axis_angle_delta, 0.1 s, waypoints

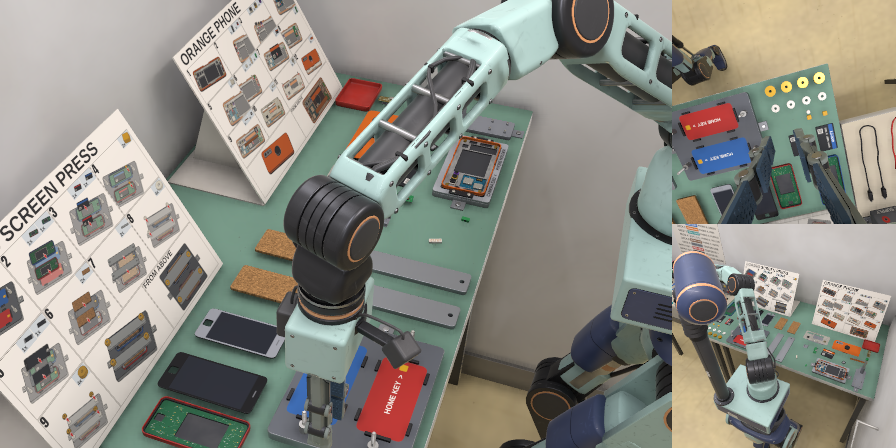R 387 508 182, 1 0 -100, 0 100 0, 30. Base. Camera 203 1040 933, 24 -72 -64, -94 -33 2

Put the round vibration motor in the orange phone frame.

position: 0.0 0.0 -0.1; rotation: -0.14 0.57 -0.81 0.9
base: 1.5 4.8 -0.3
